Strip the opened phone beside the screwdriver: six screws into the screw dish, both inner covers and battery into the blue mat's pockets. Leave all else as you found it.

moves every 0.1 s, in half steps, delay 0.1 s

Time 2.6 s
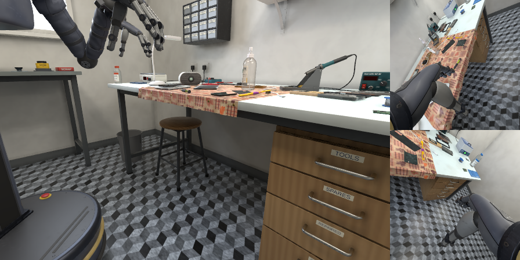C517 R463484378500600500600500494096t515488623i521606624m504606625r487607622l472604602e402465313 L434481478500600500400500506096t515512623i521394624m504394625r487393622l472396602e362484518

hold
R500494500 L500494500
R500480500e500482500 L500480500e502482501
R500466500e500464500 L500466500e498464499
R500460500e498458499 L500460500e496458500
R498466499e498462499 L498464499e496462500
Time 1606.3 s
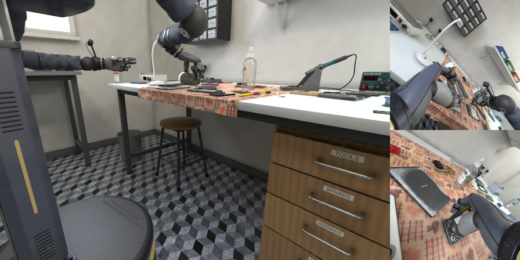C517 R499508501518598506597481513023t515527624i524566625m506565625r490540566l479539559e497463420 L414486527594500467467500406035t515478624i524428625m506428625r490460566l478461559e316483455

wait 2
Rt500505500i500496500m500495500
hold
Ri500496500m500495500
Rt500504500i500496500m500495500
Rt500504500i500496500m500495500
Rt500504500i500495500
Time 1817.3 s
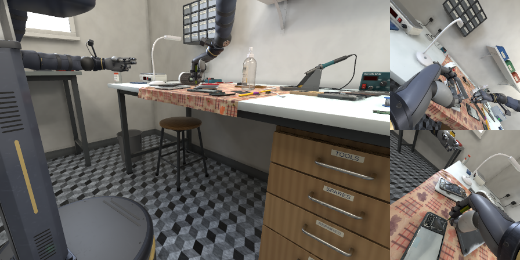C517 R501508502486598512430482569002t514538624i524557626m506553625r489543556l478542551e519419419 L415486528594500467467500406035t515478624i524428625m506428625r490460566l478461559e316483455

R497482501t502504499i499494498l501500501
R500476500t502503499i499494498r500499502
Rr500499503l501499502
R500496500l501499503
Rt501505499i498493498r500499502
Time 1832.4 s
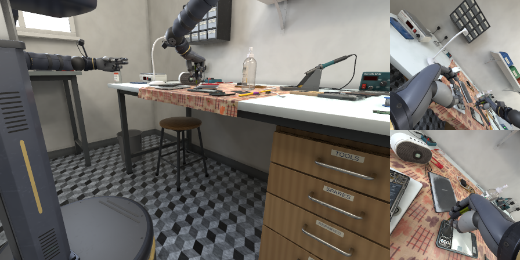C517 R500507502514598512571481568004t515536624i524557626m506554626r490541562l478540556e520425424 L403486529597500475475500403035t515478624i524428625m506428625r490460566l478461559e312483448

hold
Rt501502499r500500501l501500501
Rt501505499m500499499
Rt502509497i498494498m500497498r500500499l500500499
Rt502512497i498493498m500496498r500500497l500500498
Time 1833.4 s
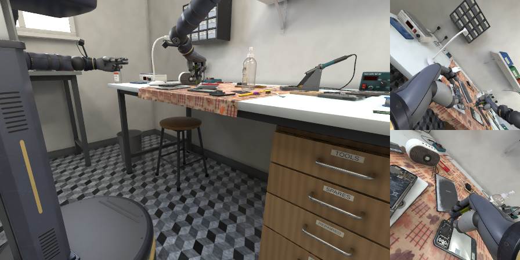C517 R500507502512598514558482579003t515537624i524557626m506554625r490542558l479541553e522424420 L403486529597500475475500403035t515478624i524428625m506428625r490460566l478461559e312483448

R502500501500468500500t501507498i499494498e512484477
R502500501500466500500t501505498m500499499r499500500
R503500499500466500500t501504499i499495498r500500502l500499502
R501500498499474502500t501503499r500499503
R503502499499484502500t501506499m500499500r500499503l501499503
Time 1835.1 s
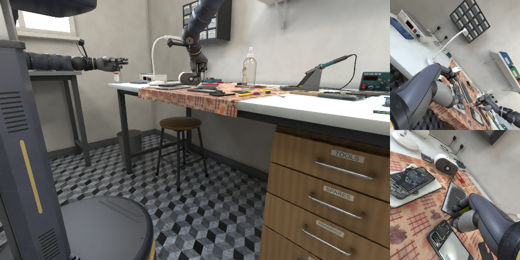C517 R501508502506598517526482595004t515536624i524557626m506554626r490542558l478541553e526420413 L403486529597500475475500403035t515478624i524428625m506428625r490460566l478461559e312483448

Rr500499503l501499503
Ri499497499r500499503
Rt501505499i499496498m500499500
Rt501509497i499494497m500497499r500500499l500500499
Rt502511496i499493497m500496498r500500497l500500498
R500504500t502511496i498492497m500495498
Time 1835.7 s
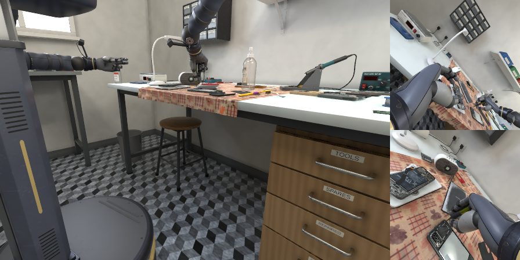C517 R501508502506598517526483595004t515537624i524557626m506555625r490541561l479540556e526420413 L403486529597500475475500403035t515478624i524428625m506428625r490460566l478461559e312483448

R500506500t502513496i498491497m499495498r500500497l500501498
Rt502516495i497490497m499494498l500501498
Rm499494497r499501498l500501498
Rr499501498l500501498
Rt502512496i498491497m500496498
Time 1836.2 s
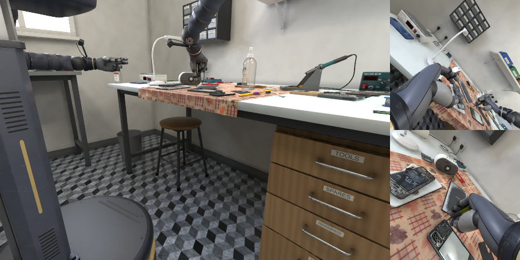C517 R500508502506598517526482595002t514538624i524557626m506553625r490541558l478541552e526420413 L403486529597500475475500403035t515478624i524428625m506428625r490460566l478461559e312483448

Rt502509497i499492497m500498499r500501499
Rt502506498i499494497m501500500
Rt502504499i499494498m501501501
Ri498495498r500500501l501500501
Rt502508498i498493498m500499500
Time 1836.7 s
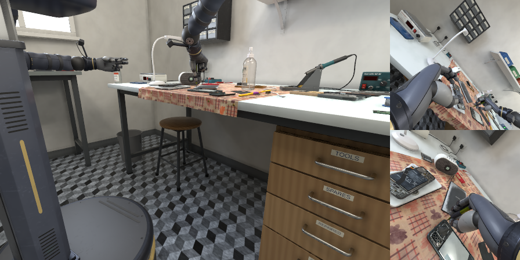C517 R501508502506598517526482595004t515537624i525557626m507554625r490542556l478541551e526420413 L403486529597500475475500403035t515478624i524428625m506428625r490460566l478461559e312483448

Rt501507498
Rt501506498i498494498
Rt501505499
Rt501504499i498495498m500501500r500500501l500499501
Rr500499502
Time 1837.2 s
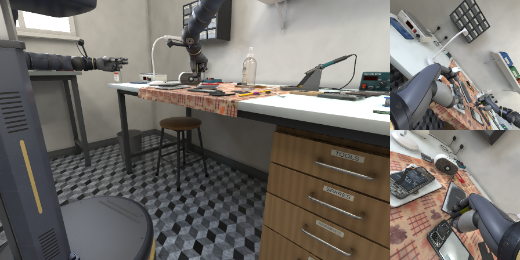C517 R501508502506598517526482595004t515536624i524557626m506553625r490542558l479541552e526420413 L403486529597500475475500403035t515478624i524428625m506428625r490460566l478461559e312483448

Rl500499502
Rt502506498i499494498m500499500
Rt502508498i499493498m500498499
R502504501t502509498m500497499r500501498l500501499
R502500501l501501498
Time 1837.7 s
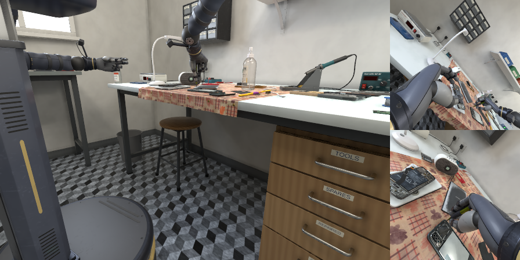C517 R500508502506598517526482595004t515537624i524557626m506554625r490541560l478540554e526420413 L403486529597500475475500403035t515478624i524428625m506428625r490460566l478461559e312483448

R500498500t502507498r500501498
Rt501506498i498494498m500499499l500500499
Rt501504498i499495498
Rt501503499m500499500r500500501l500499501
Rm500499500r500499503l501499502
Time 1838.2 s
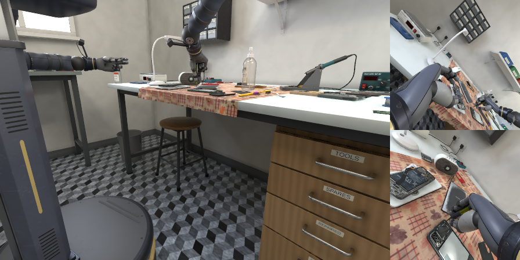C517 R501508502506598516526483595004t515536624i524557626m506555625r490542557l478541552e526420413 L403486529597500475475500403035t515478624i524428625m506428625r490460566l478461559e312483448

R500504500t502507498m500498499
R500506500t502509497i498494498m500497498r499500500e497498508
Rm500498499r500501498l500501499e497496508
Rt502510497m500497499l500501498
Rt502511497i498492498r500501498
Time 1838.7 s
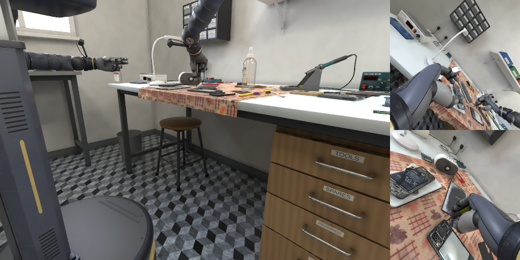C517 R501508502506598517526482595004t515536624i524556626m507554625r490542559l478541553e526419413 L403486529597500475475500403035t515478624i524428625m506428625r490460566l478461559e312483448

Rt502512496i498492497m499496498r500501498l500501498
Rt502511497
Rt502509498i499493498m500498499
Rt502508498i499494498
hold
Rt502506498i498495498m500499500
Rt502505499r500499501l501499501
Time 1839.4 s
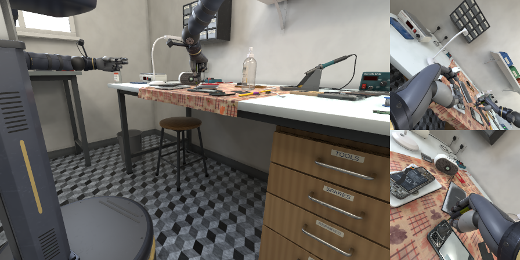C517 R501508502506598517526482595004t515536624i525556626m506554625r490543556l478542551e526419413 L403486529597500475475500403035t515478624i524428625m506428625r490460566l478461559e312483448

Rt501504499i499496499r500499502l501499502
Rt501503499m500500499r500499503l501499503
Ri499496499r500499503l500499503
R500504500t501502499i499497499r500499503l500499503
R500500500t501504499m500499500r500499503
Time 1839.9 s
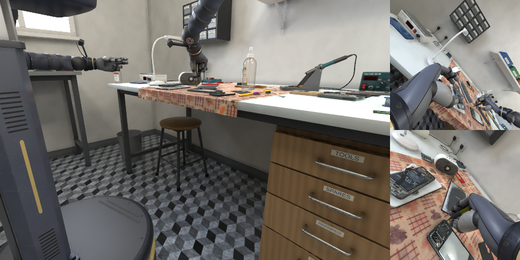C517 R501508502506598517526482595005t515536624i524556626m506555625r490542560l479540554e526419413 L403486529597500475475500403035t515478624i524428625m506428625r490460566l478461559e312483448

R500498500t502509498i499495498m500497500r500500501
Rt502512496i498493497m500495498r499501498l500501498
Rm500496498r500500497l501501498
Rt501508498i499494498m500497499r500500497l501501498
Ri499494498r500501497l500501498
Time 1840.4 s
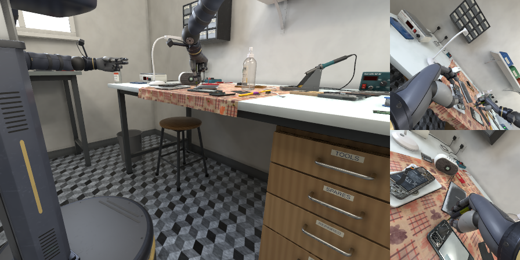C517 R501508502506598516526483595004t515537624i524556626m507554625r490541560l478541554e526419413 L403486529597500475475500403035t515478624i524428625m506428625r490460566l478461559e312483448

R500502500t501508498
R500506500t501507498m499498499l500500498
Rt501505498i499495498m499499499l501500500
Rt501504499i499496499r500500501l501499501
Rr500499502l500499502
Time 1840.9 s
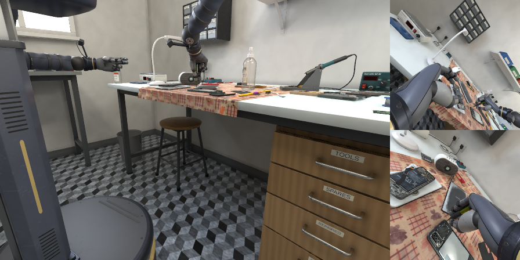C517 R500508502506598517526482595004t515536624i524556626m506554626r490542557l478541552e526419413 L403486529597500475475500403035t515478624i524428625m506428625r490460566l478461559e312483448

Rt502507498i498495498r500499503l500499502
Rt502509497m500498499r500500501l500500501
Rr500501499l500501499
Rt502509497i499494498
Rt502512496i499492497m500496498r500501498l500501498
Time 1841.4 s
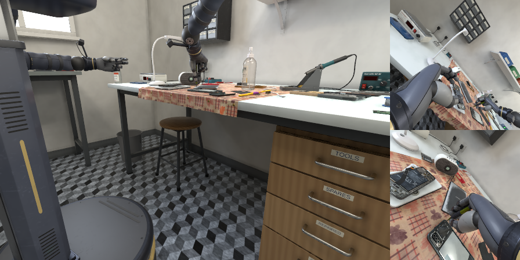C517 R500508502506598517526482595004t515536624i524557626m506554625r490542559l478541553e526419413 L403486529597500475475500403035t515478624i524428625m506428625r490460566l478461559e312483448

Rt502514495i498491497m500495498r499501498
hold
Rl500500499
Rt502513496m500496498r500500499
hold
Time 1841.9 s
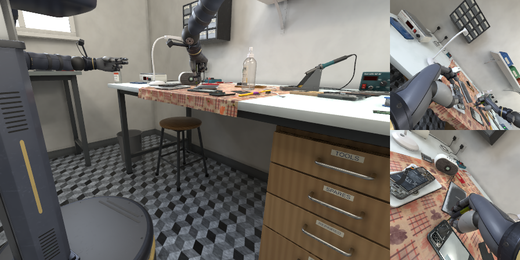C517 R500508502506598517526482595003t515537624i524556626m506554625r490543556l478542551e526419413 L403486529597500475475500403035t515478624i524428625m506428625r490460566l478461559e312483448

Rt502512496i498492497m500497498
R500508500t502510497m500498499
R501514498i499493498
R500520496
R500520496
R502520497t502509497
Rt502508498i498494498
Rm500499500
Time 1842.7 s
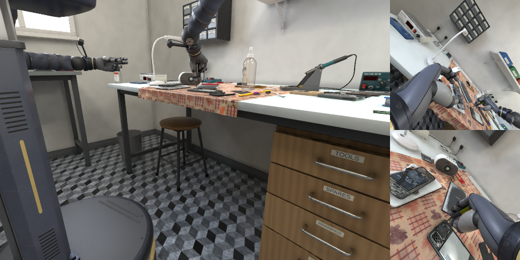C517 R500508502506598517526482595003t515537624i525556626m506554625r490543556l478542551e526420413 L403486529597500475475500403035t515478624i524428625m506428625r490460566l478461559e312483448

hold
Rt502508498
Rt502507498i499495498r500500501
Rt502506498l501500501
Rr500499502
Rl501499502
Rt502509497i498494498m500498499
Rt502512497i498493498m500497499r500501499l500500499
Rt502513496i498492497r500501498
Rt502512496
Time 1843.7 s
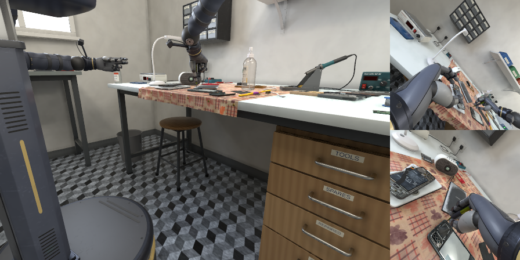C517 R500508502506598517526482595003t514537624i524556626m506554625r490542558l478541552e526420413 L403486529597500475475500403035t515478624i524428625m506428625r490460566l478461559e312483448

Rt502510497i498493497
Rt502508498m500498499
Ri498494498
R502518497i499494498
R502516497t501505499i499496499m500499500
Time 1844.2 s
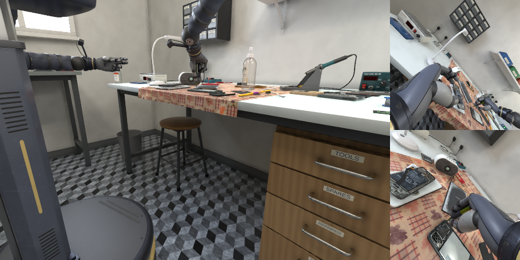C517 R500508502506598517526482595004t514536624i524556626m506554625r490543557l478541551e526420413 L403486529597500475475500403035t515478624i524428625m506428625r490460566l478461559e312483448

Rt500501500i500499500
Rt500499500i500501500m500501500
Rt500498500i500502500m500503500
Rt500497500i500503500m500504500
Rt500495500i500506500m500507500r500500501l500500501
Rt501493500i500507500m500509500r500499502
Rt501495500r500498506l501498505
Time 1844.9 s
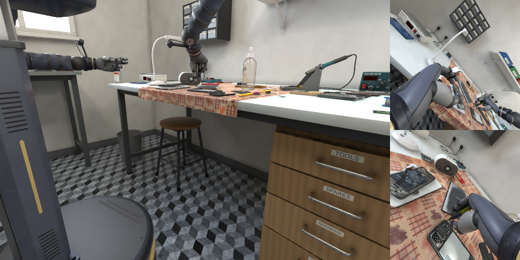C517 R500508502506598517526482595012t514532624i524560626m506559626r490543557l478541551e526420413 L403486529597500475475500403035t515478624i524428625m506428625r490460566l478461559e312483448

Rr500499504l500499503
Rr500499503l501498504
Rr500500502l501499503
hold
R500516496497504501500r500500502
R499516494496518502500r500500502l500500502
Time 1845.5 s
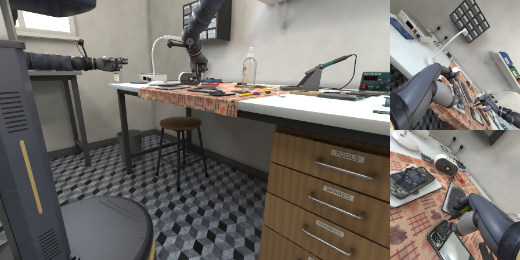C517 R500508502506598517526482595023t515528624i524566626m506566626r490541563l479539558e526420413 L403486529597500475475500403035t515478624i524428625m506428625r490460566l478461559e312483448

R496516495495536504500r500500502
R497516498495554504500e482524536
R498516499496566502500e473530549
R498516499497570501500r500499501e467534555
R498516499497570501500e462538556
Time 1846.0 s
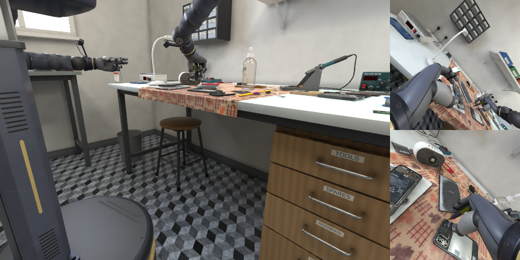C517 R500508502509599513560484578023t515527624i524566626m506566626r490541565l479539560e522424420 L403486529597500475475500403035t515478624i524428625m506428625r490460566l478461559e312483448

R498516499497570501500e456538557
R497516498497566501500e455534555
R497516498497554501500e460530543
R498516499497538501500e470526528
R501516498497520501500e483514515
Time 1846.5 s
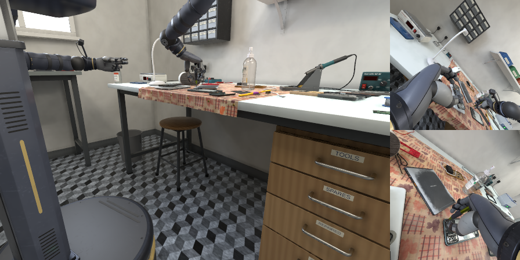C517 R499508502515599506594484530023t515527624i524566626m506566626r490540566l479539560e512432433 L403486529597500475475500403035t515478624i524428625m506428625r490460566l478461559e312483448

hold
hold
hold
hold
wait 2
R502516497
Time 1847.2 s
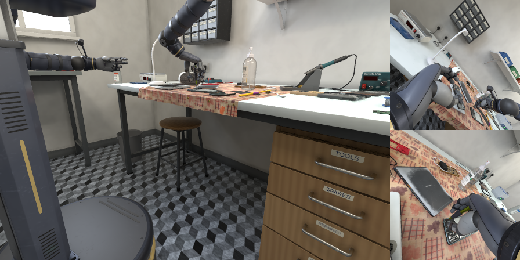C517 R499508502516599504596484522023t515527624i524566626m506566626r490540566l479539560e510433435 L403486529597500475475500403035t515478624i524428625m506428625r490460566l478461559e312483448

R504516498t500505500i500493500m500495500
Rm500494500
Rt500505500i500492499m500494500
Rt500505500i500495499m500494500
Rt500505500
Rt500505500i499499500
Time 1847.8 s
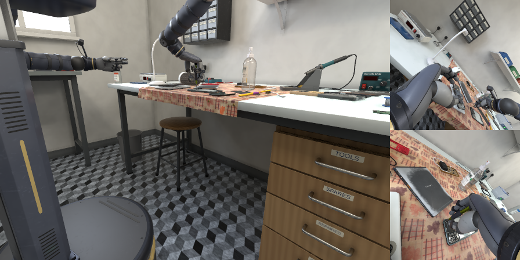C517 R500508503516599504596484522010t515533625i524558626m506559626r490540566l479539560e510433435 L403486529597500475475500403035t515478624i524428625m506428625r490460566l478461559e312483448

Rt500504498i499496499m500498498r500500499
Rt501511496i498493498m500495497r500500497l500501498
Rt502515494i498490496m499492496l501500497
R502518497t502516494r500500497l501501497
R500520496t502516494i498490496r500500497l501501497
